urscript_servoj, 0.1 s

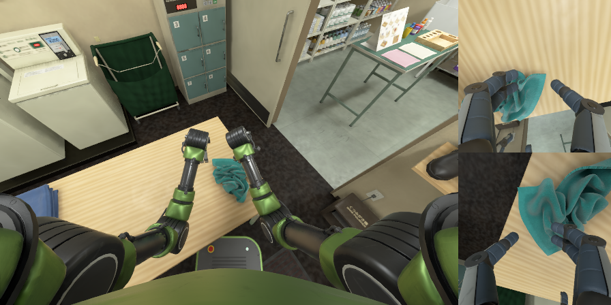R joints -25 13 102 -31 -88 -134, 559 -61 933, 0 0 -100, -88 47 0, 52, tips 0 -35 145, 12 34 146, -12 34 146. L joints -14 8 109 -14 -79 -161, 560 134 933, 0 0 -100, 99 13 0, 52, tips 0 35 145, 12 -34 147, -12 -34 146. Torso joints 663. Base. Head 0 57. Camera 117 8 1655, 53 0 -85, 0 -100 0
servoj([-0.4322, 0.2248, 1.7880, -0.5350, -1.5380, -2.3327]) # right
rq_move(150) # right
set_thumb([0.000, -0.035, 0.145]) # right
set_index([0.012, 0.034, 0.146]) # right
set_middle([-0.012, 0.034, 0.146]) # right
servoj([-0.2505, 0.1380, 1.9043, -0.2512, -1.3762, -2.8030]) # left
rq_move(149) # left
set_thumb([0.000, 0.035, 0.145]) # left
set_index([0.012, -0.034, 0.147]) # left
set_middle([-0.012, -0.034, 0.146]) # left
set_torso([0.663])
set_base([0.000, 0.000, 0.0000])
set_head([-0.0019, 0.9985])

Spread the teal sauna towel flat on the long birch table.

servoj([-0.4355, 0.2247, 1.7887, -0.5382, -1.5396, -2.3312]) # right
set_middle([-0.012, 0.034, 0.147]) # right
servoj([-0.2478, 0.1356, 1.9075, -0.2484, -1.3755, -2.8045]) # left
set_middle([-0.012, -0.034, 0.147]) # left
set_base([0.009, -0.022, -0.0173])
